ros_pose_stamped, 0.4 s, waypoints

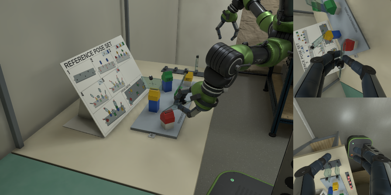R 397 -412 181, -4 9 -99, -99 -10 3, 54, tips 0 -36 145, 12 35 146, -12 35 146. L 274 382 139, 76 -23 -61, -52 34 -78, 0, tips 0 8 144, 12 -8 146, -12 -7 146. Base. Camera -48 1041 550, 51 -72 -47, -82 -57 0
right_pose: {position: {x: 0.3966, y: -0.4124, z: 0.1812}, orientation: {x: -0.741, y: 0.670, z: 0.048, w: 0.021}}
right_gripper: {position: 0.0539}
right_thumb: {thumb_x: 0.0000, thumb_y: -0.0362, thumb_z: 0.1450}
right_index: {index_x: 0.0115, index_y: 0.0348, index_z: 0.1464}
right_middle: {middle_x: -0.0115, middle_y: 0.0348, middle_z: 0.1464}
left_pose: {position: {x: 0.2736, y: 0.3820, z: 0.1388}, orientation: {x: -0.468, y: 0.765, z: -0.332, w: 0.292}}
left_gripper: {position: 0.0000}
left_thumb: {thumb_x: 0.0000, thumb_y: 0.0079, thumb_z: 0.1439}
left_index: {index_x: 0.0115, index_y: -0.0077, index_z: 0.1459}
left_middle: {middle_x: -0.0115, middle_y: -0.0071, middle_z: 0.1464}
base: {forward: 0.0000, left: 0.0000, turn_left: 0.000}

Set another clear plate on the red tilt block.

right_pose: {position: {x: 0.3965, y: -0.4126, z: 0.1812}, orientation: {x: -0.741, y: 0.670, z: 0.048, w: 0.020}}
right_gripper: {position: 0.0546}
right_thumb: {thumb_x: 0.0000, thumb_y: -0.0365, thumb_z: 0.1451}
right_index: {index_x: 0.0115, index_y: 0.0355, index_z: 0.1464}
right_middle: {middle_x: -0.0115, middle_y: 0.0354, middle_z: 0.1465}
left_pose: {position: {x: 0.2772, y: 0.3802, z: 0.1344}, orientation: {x: -0.460, y: 0.773, z: -0.353, w: 0.259}}
left_thumb: {thumb_x: 0.0000, thumb_y: -0.0181, thumb_z: 0.1289}
left_index: {index_x: 0.0115, index_y: 0.0162, index_z: 0.1319}
left_middle: {middle_x: -0.0115, middle_y: 0.0189, middle_z: 0.1315}
base: {forward: 0.0000, left: -0.0001, turn_left: 0.000}
